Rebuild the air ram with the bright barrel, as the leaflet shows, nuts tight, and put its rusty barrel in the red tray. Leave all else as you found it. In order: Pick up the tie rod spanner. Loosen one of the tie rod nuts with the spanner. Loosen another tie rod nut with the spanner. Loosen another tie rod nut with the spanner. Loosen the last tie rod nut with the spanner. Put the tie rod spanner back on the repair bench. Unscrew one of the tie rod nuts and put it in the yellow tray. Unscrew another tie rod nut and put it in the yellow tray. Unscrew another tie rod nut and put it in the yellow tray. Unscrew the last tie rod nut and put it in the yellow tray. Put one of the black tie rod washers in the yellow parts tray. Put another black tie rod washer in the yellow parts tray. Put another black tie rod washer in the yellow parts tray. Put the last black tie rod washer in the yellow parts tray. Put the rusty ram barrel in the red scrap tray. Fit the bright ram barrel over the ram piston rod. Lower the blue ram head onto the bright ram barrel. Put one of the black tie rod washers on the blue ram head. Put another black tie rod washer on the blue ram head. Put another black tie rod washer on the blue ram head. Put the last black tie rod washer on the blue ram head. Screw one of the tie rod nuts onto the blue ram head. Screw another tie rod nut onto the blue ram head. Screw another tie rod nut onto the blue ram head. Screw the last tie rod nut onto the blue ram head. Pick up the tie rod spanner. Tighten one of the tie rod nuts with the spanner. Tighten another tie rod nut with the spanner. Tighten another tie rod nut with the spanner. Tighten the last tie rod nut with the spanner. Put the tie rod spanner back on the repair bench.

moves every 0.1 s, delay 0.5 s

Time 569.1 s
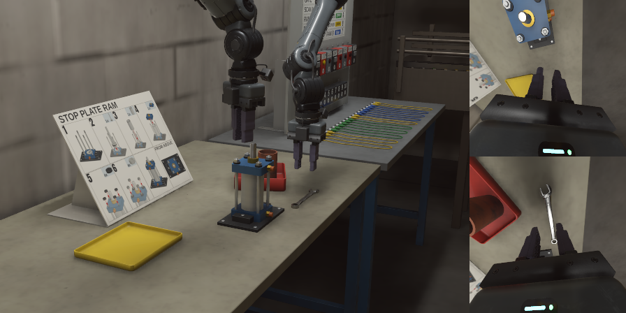C515 R550620657500600500590500457034e570499711 L505582590500600500572500431021e462469547

L474496457499455500500e526502440
L480497466499465500500e520497461
L486498478500476501500
L493499490500488501500
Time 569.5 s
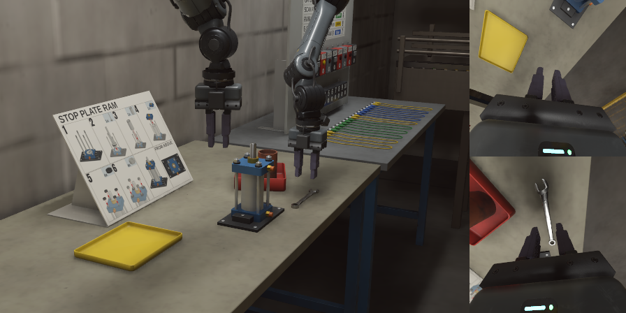C515 R550623655500600500590500457034e569502709 L492580569500600500600500502021e463468515

L498500497500497500500
hold
hold
R500512500
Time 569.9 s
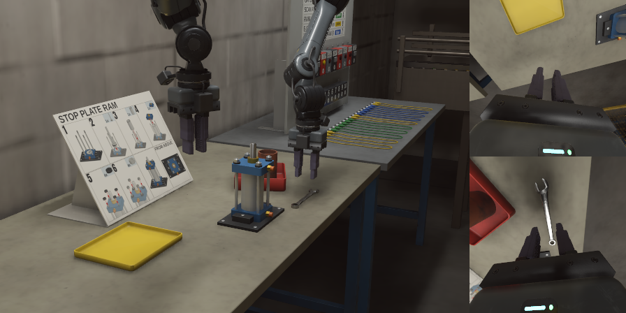C515 R550623655500600500590500457034e569502709 L481579550500600500577500564021e473468489

R501524500500499500500
R502530498
R500530499500499500500
R500523500
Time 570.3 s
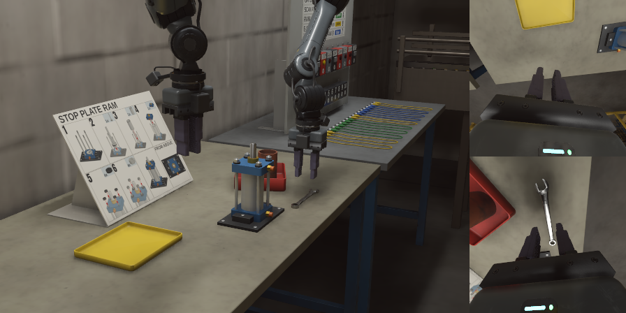C515 R550623655500600500590500457034e569502709 L479578547500600500570500572021e475467486

R500514500e496506492
R500506500
R500502500
hold
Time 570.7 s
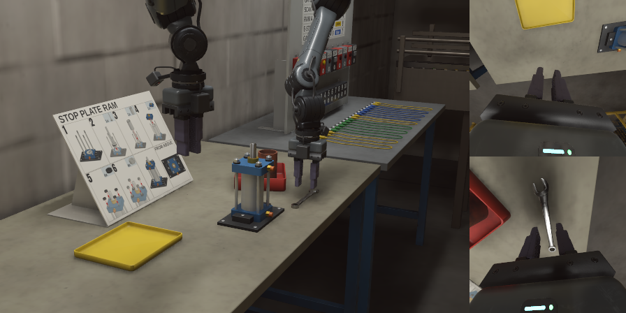C515 R550632655500600500591500458034e569507705 L479578547500600500570500572021e475467486

R500500500500500500473 L500500500
hold
hold
hold
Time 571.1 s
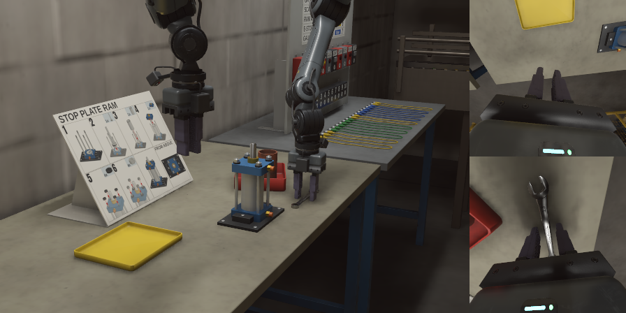C515 R550639654500600500591500458034e567510701 L479578547500600500570500571021e475467486

hold
hold
hold
hold
R500487500
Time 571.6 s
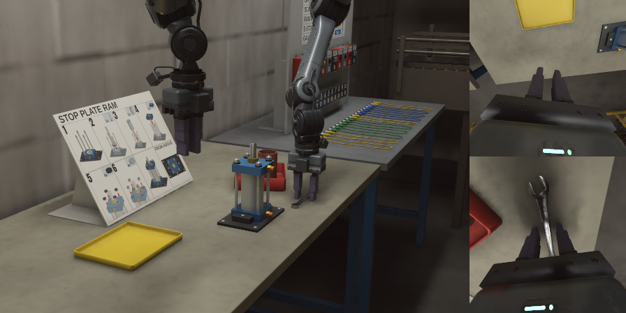C515 R550639654500600500591500458030e567510701 L479578547500600500570500571021e475467486

R500474500500499500500
R499466501500495500500
R497464500500489500500
R491467499500475500500e493482510
R487473499500462499500e486483505
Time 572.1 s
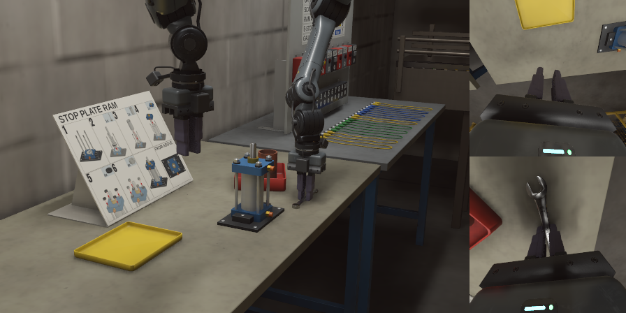C515 R550639654500600500591500458013e567510701 L479578547500600500570500571021e475467486

R485477498500455499500e485485502
R485478498500452500500e485485501
R485479499500451500500e487486501
R484478499500451500500e487486501
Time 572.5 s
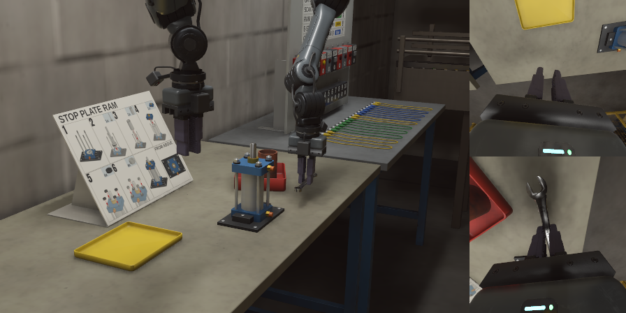C515 R550625654500600500594500466013e568503708 L479578547500600500570500571021e475467486

R484478498500451500500
R484478499501451500500e486484500
R484478499500451500500e488485499
R484478499500451500500e483479498
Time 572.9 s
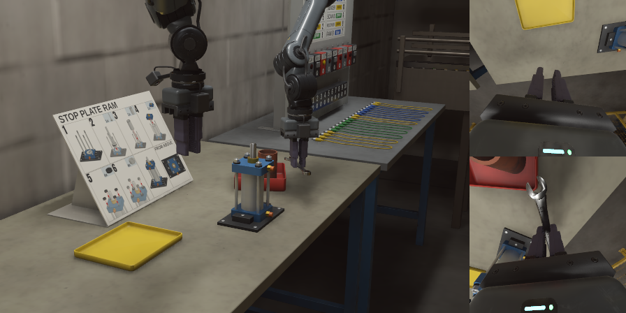C515 R543614654500600500595500531013e562495710 L479578547500600500570500571021e475467486

R483480499500451500500e484481497
R480484498500451500500e487487496
R478489498500451499500e483487492
R475492497500451500500
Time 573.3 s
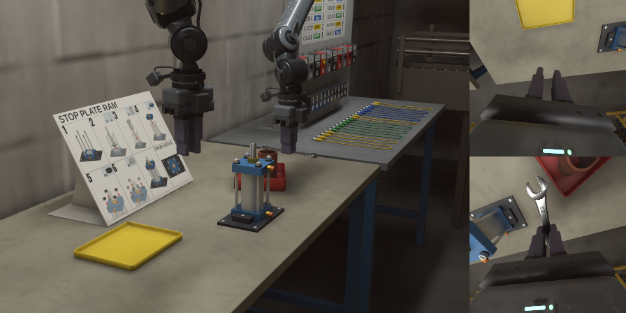C515 R536604653500600500547500588013e556489710 L479578547500600500570500571021e475467486

R473494498500451500500e484491490
R475496498500452500500e486493490
R478497498500458500500e485491489
R480499498500466500500e489496490
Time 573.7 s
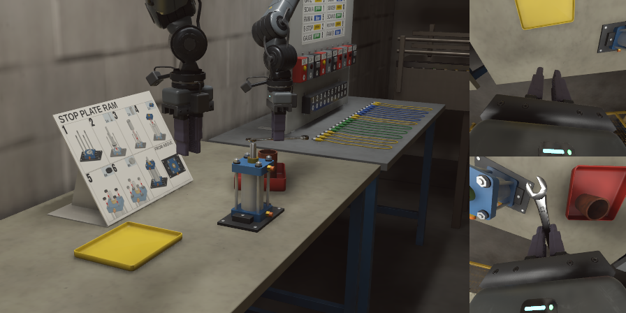C515 R529596653500600500474500596013e549481709 L479579547500600500570500571021e475467486

R488508499500478500500e497508494
R496516500500490500500e501514496
R499518500e501514496
R499515500
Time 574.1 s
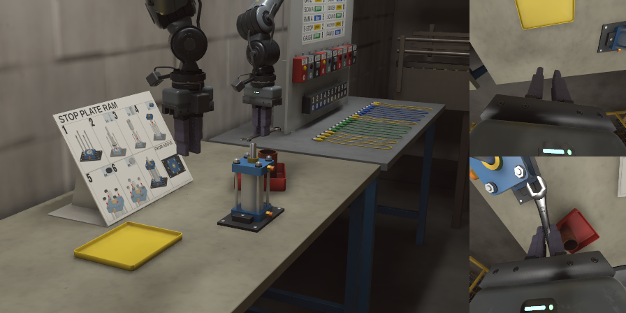C515 R518593652500600500415500553013e542476704 L479579547500600500570500571021e475467486

R500509500
hold
hold
hold
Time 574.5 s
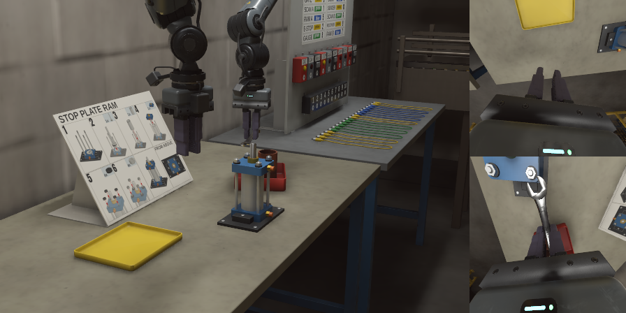C515 R512596651500600500402500519013e539478700 L479579547500600500570500571021e475467486

R499499499
R499499498500499500500
R500500497
R501500497
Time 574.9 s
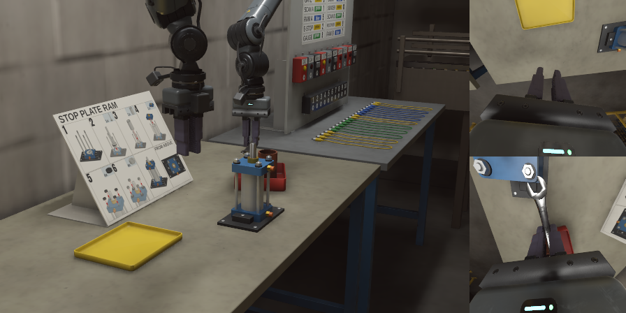C515 R512601651500600500402500519013e539481699 L479578547500600500570500571021e475467486

R500500496
R500500496
hold
hold
hold
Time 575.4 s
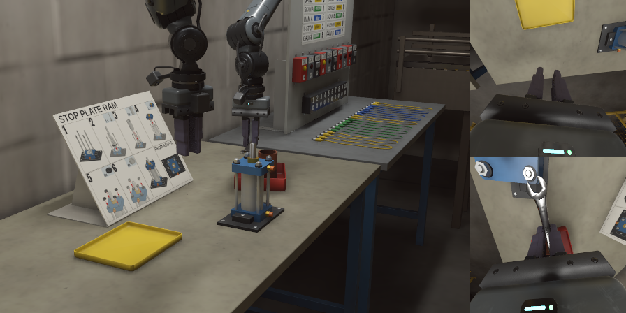C515 R512601650500600500402500518013e539481699 L479578547500600500570500571021e475467486

R499499498500498500500
R498499496
R501500495500501500500
R503500495500505500500
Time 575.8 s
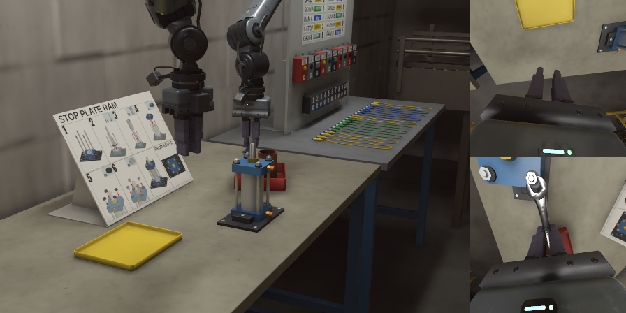C515 R512601649500600500402500518013e538482698 L479578547500600500570500571021e475467486

R502500497500503500500
R500500498
R506500497500510500500
R513500495500522500500
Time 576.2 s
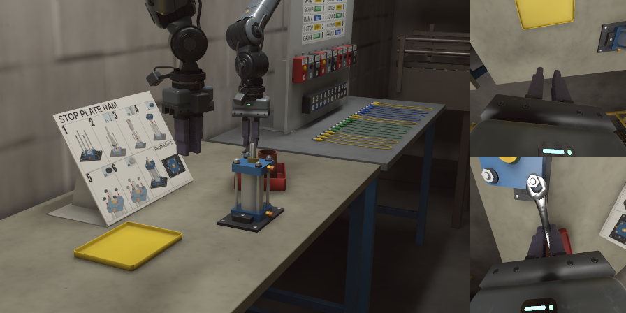C515 R512601648500600500401500517013e538482697 L479578547500600500570500571021e475467486

R516500493500527500500
R516500492500527500500
R515500490499528500500
R514500488499528499500
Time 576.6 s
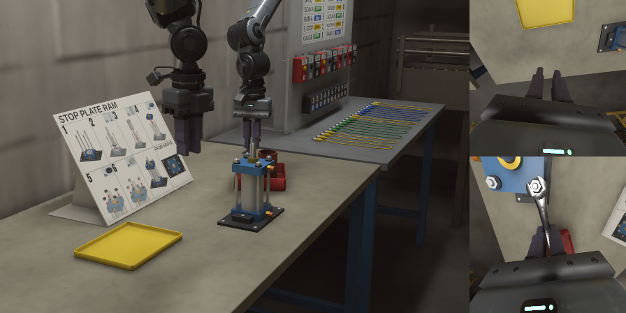C515 R513601646500600500402500522013e537482697 L479578547500600500570500571021e475467486

R513500486499528499500
R512500485499528500500
R510500483499529500500
R508500483499528499500
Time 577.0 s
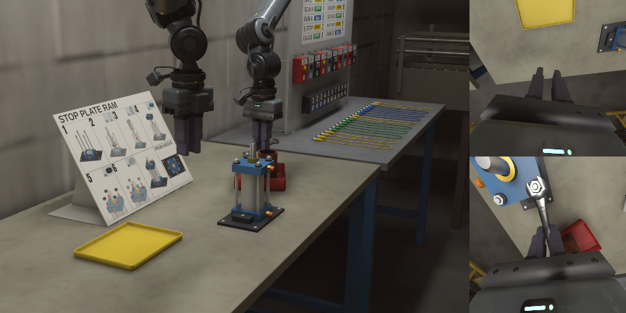C515 R520601644499600501418499558013e542487699 L479578547500600500570500571021e475467486

R506500484499524499500
R504500487499519500500
R502500491499511500500
hold
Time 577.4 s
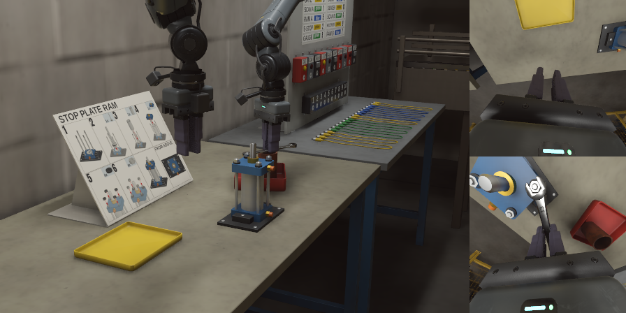C515 R525601638499600501448499586013e545493699 L479578547500600500570500571021e475467486

R500500497499503500500
hold
R500500496499504500500
R501500493499509500500
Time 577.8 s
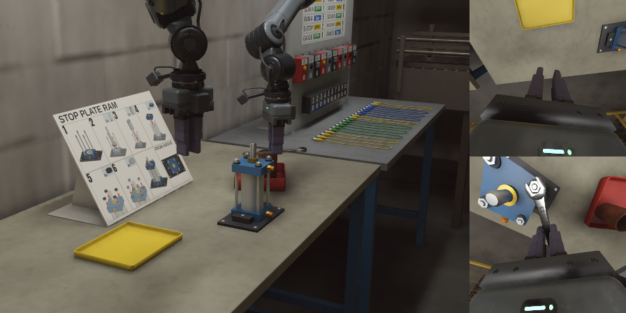C515 R528601633500600501476499597013e546498697 L479578547500600500570500571021e475467486

R501500489499514500500
R501500491499511500500
R500500495499506500500
hold
hold
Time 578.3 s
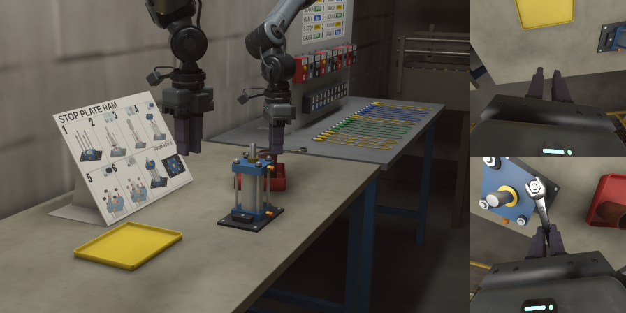C515 R528601633500600501478499598013e546498696 L479578548500600500570500571021e475467486

R499500500499498500500
R500500503499494500500
R505500506499495500500
R511499507
R513494506
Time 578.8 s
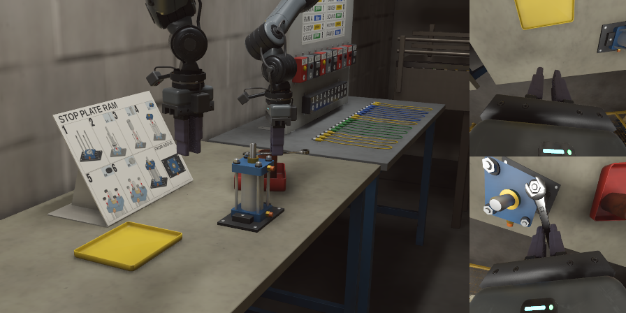C515 R528601631500600501488499599013e546500695 L479578548500600500570500571021e475467486

R512490503e501493506
R516492497501499500500e500497502
R523496491e502505498
R528500486500499499500e503509495
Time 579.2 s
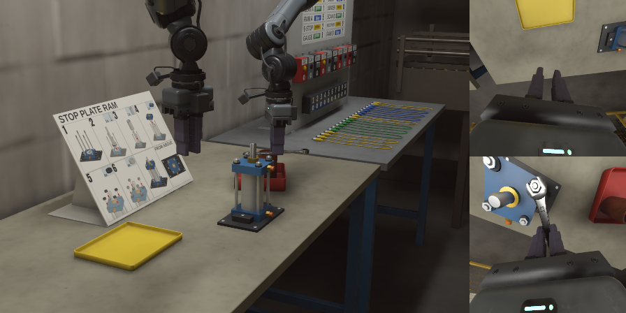C515 R529601632500600500482500598013e548499697 L479578547500600500570500571021e475467486

R526502486e502510494
R516506490
R506510495
R500507498
